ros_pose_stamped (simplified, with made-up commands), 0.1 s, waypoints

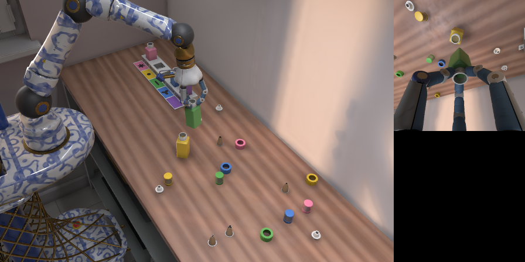R 519 -229 235, 7 -11 -99, 84 54 1, 21, tips 0 -17 145, 17 10 146, -16 9 146. Base. Camera -39 -1146 1110, 39 62 -69, 85 -53 1
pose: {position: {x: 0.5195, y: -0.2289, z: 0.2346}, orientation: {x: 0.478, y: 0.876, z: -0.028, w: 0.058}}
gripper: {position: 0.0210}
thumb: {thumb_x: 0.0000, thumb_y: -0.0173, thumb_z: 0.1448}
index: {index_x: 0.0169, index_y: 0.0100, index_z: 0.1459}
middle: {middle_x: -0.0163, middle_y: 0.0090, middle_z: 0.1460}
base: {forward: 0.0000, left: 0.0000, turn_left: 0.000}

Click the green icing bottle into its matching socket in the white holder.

pose: {position: {x: 0.5534, y: -0.1065, z: 0.2546}, orientation: {x: 0.480, y: 0.875, z: -0.027, w: 0.058}}
gripper: {position: 0.0064}
thumb: {thumb_x: 0.0000, thumb_y: 0.0050, thumb_z: 0.1315}
index: {index_x: -0.0158, index_y: -0.0076, index_z: 0.1219}
middle: {middle_x: 0.0157, middle_y: -0.0084, middle_z: 0.1220}
base: {forward: 0.0006, left: -0.0006, turn_left: 0.000}
